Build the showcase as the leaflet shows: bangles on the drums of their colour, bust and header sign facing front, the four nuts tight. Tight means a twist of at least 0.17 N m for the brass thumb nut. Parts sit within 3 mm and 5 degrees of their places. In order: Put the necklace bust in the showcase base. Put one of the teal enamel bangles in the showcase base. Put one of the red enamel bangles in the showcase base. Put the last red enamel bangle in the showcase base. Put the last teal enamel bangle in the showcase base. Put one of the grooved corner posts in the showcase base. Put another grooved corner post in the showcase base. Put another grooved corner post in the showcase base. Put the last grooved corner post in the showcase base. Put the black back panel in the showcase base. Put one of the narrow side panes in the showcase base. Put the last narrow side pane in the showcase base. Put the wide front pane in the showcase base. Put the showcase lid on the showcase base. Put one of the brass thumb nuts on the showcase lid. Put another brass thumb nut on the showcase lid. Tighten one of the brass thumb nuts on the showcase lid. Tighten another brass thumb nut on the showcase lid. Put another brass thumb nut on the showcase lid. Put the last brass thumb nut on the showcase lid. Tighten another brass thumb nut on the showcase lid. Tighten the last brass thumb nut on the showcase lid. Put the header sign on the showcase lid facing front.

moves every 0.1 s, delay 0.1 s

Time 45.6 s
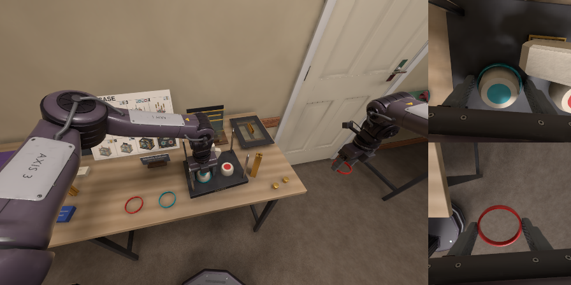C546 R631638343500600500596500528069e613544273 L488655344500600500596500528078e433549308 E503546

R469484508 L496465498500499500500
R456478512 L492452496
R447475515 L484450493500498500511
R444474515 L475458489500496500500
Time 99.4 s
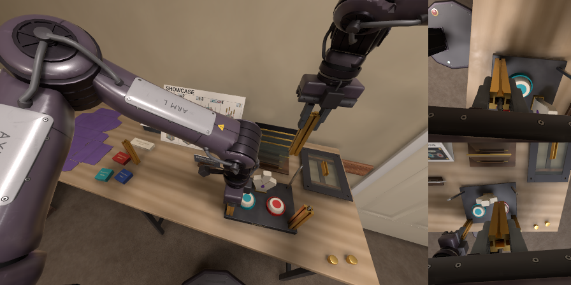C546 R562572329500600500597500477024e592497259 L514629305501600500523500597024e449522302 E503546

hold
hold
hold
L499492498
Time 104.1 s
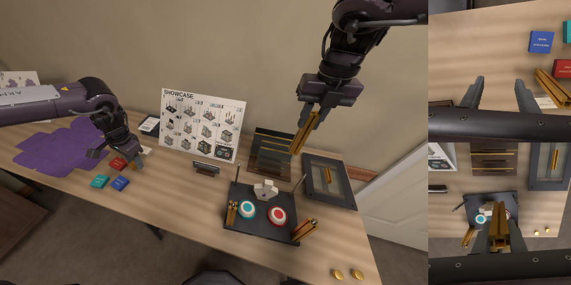C546 R562572330500600500597500477024e592497260 L426624339500600500413500550048e388530280 E503546

B524497500
B512498500
hold
hold
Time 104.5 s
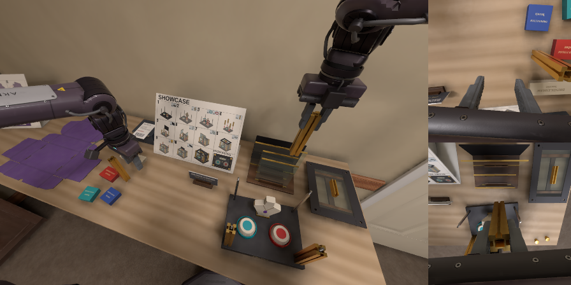C547 R562571328500600499597500477024e593497256 L425624336500600500413500550048e387529276 E503546

hold
hold
hold
hold
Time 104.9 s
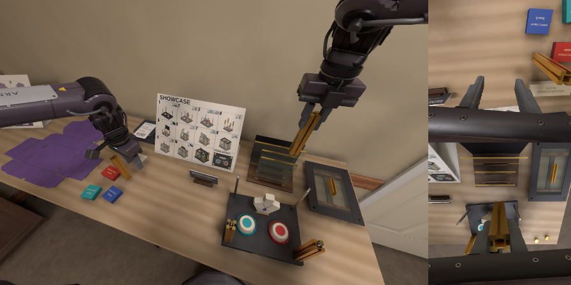C546 R562571329500600500597500477024e593497260 L426624338500600500413500550048e388530279 E503546

hold
hold
hold
R499499498 L499498499
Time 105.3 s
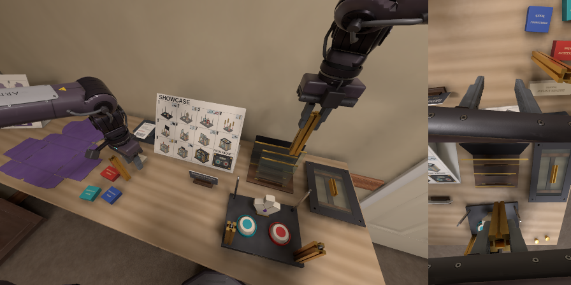C546 R562571329500600500597500477024e593497258 L426624338500600500413500550048e388530278 E503546

R491502497 L489496504
R480505494 L477492508
R466508490 L463488511
R456510487 L455486513
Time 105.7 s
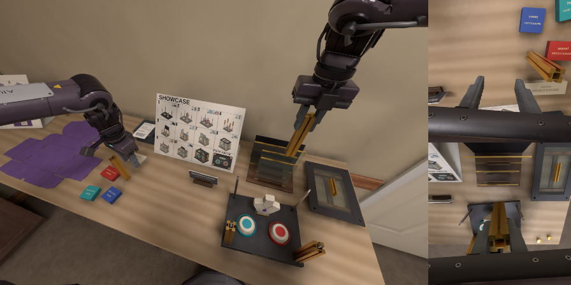C546 R558573328500600500597500477024e592497260 L420622340500600500413500550048e386530277 E503546

R450511485 L458489512e501497500
R449512485 L468493510e504496503
R452513486 L482498506
R457513487 L493501502
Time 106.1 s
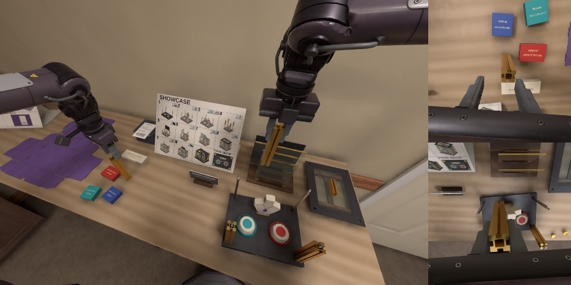C546 R537578323500600500597500477024e588498266 L404618346501600500413501550048e386529275 E503546

R466511489e482501514 L498501500
R477508492
R487505495
R494504497
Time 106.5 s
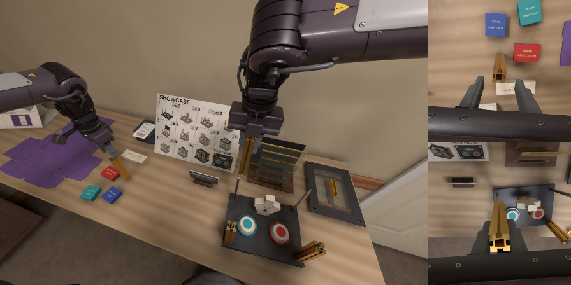C546 R522583319500600500597500477024e581499271 L401618346500600500413500550048e386529276 E503546

R499504498
R501504499
hold
L501499498
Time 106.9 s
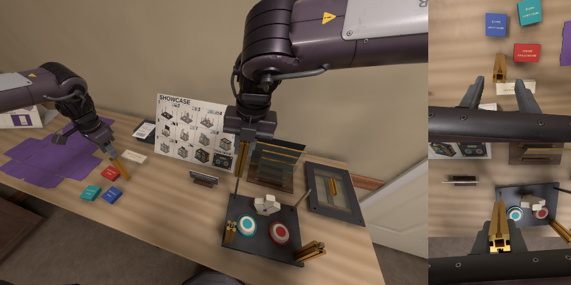C546 R519585318500600500597500477024e580500273 L401618346500600500413500550048e386529276 E503546

hold
hold
hold
hold
R503499499
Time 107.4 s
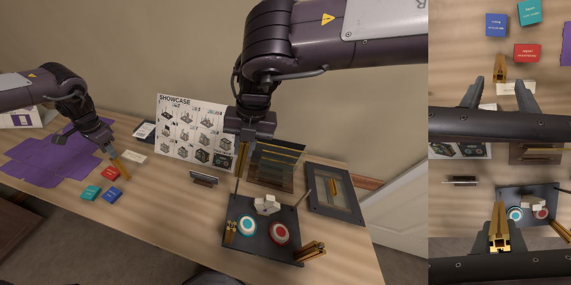C546 R520585318500600500597500477024e580500273 L401618346500600500413500550048e386529276 E503546

R504499499
hold
R502499499
hold
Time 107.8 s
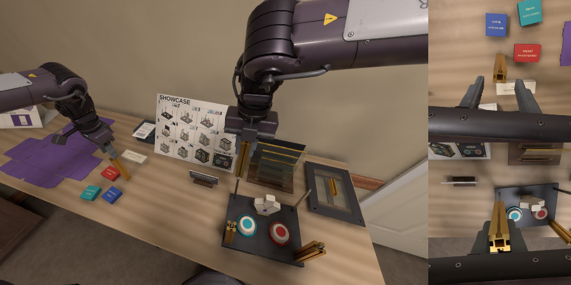C546 R520585319500600500597500477024e581500273 L401618346500600500413500550048e386529276 E503546

hold
R501506498 L501513499e499511505
R500512498 L501526499e498518507
R500515499 L500532499e498521507
R500515499500499500500 L501530499e499519507
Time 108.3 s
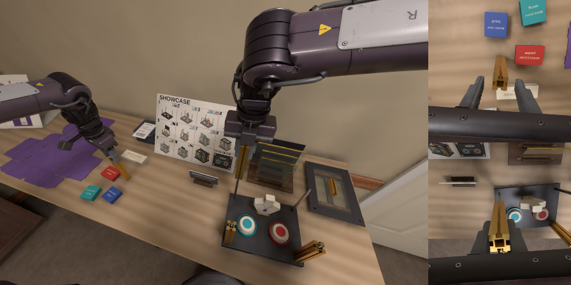C546 R520589319500600500597500477024e581501274 L401626347500600500413500550048e385533277 E503546

R501516499 L501522498e500513505
R502518498 L501512499501500500467e500509503
R502527498 L501504499
R501536499 L501501499
